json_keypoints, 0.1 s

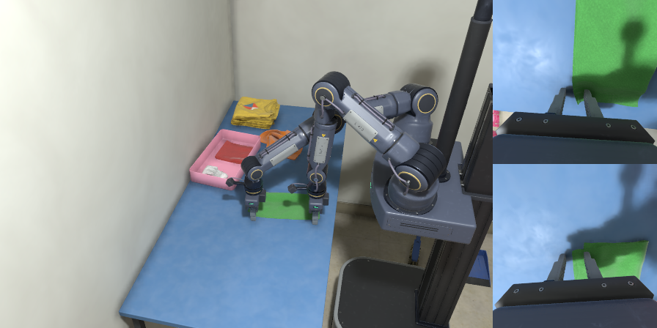R 583 131 13, 1 -3 -100, 12 -99 3, 35. L 357 96 13, -3 -3 -100, 13 -99 2, 35. Base. Camera 246 1287 1159, 24 -76 -60, -96 -27 -3
{"right": {"points": [581.6, 135.2, 133.0, 579.2, 158.4, 12.1, 586.0, 104.3, 14.0]}, "left": {"points": [359.6, 99.3, 133.3, 360.0, 68.9, 14.0, 353.0, 123.1, 12.7]}, "base": [0.0, 0.0, 0.000]}

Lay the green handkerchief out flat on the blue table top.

{"right": {"points": [581.8, 134.0, 131.0, 579.4, 155.5, 10.2, 585.8, 104.4, 12.0]}, "left": {"points": [360.1, 96.9, 130.6, 359.6, 68.8, 11.2, 353.0, 120.0, 10.3]}}
